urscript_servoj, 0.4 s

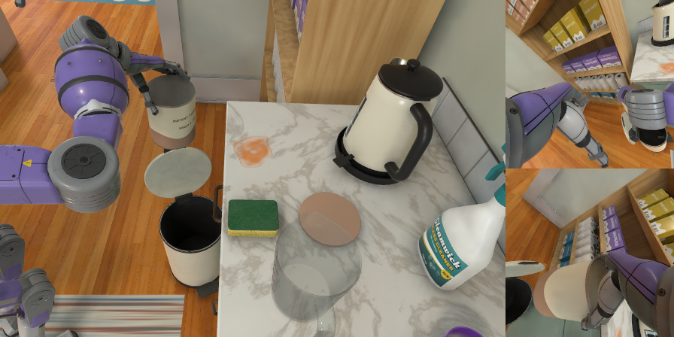R joints 105 41 -68 108 38 -90 31, 600 -170 917, 14 -41 -90, 95 32 0, 96, tips 2 -2 123, 24 133 108, 4 125 115, -15 126 111. L joints 153 18 -79 98 -95 100 -101, 485 -29 1151, 0 0 -100, -100 0 0, 96, tips 15 12 123, 21 -106 124, 4 -106 125, -13 -107 122. Torso joints 336. Camera 253 -762 1448, 50 41 -76, 69 -72 6
servoj([1.8403, 0.7100, -1.1888, 1.8893, 0.6701, -1.5691, 0.5396]) # right
rq_move(0) # right
set_thumb([0.002, -0.002, 0.123]) # right
set_index([0.024, 0.133, 0.108]) # right
set_middle([0.004, 0.125, 0.115]) # right
set_ring([-0.015, 0.126, 0.111]) # right
servoj([2.6738, 0.3087, -1.3802, 1.7103, -1.6560, 1.7409, -1.7558]) # left
rq_move(0) # left
set_thumb([0.015, 0.012, 0.123]) # left
set_index([0.021, -0.106, 0.124]) # left
set_middle([0.004, -0.106, 0.125]) # left
set_ring([-0.013, -0.107, 0.122]) # left
set_torso([0.336])

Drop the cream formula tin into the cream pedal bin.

servoj([1.6849, 0.7106, -1.2733, 1.8514, 0.4995, -1.4220, 0.6171]) # right
set_thumb([0.000, 0.031, 0.124]) # right
set_index([0.025, 0.133, 0.108]) # right
set_middle([0.003, 0.103, 0.120]) # right
set_ring([-0.013, 0.112, 0.118]) # right
servoj([2.6720, 0.3101, -1.3808, 1.7153, -1.6566, 1.7400, -1.7524]) # left
set_torso([0.338])
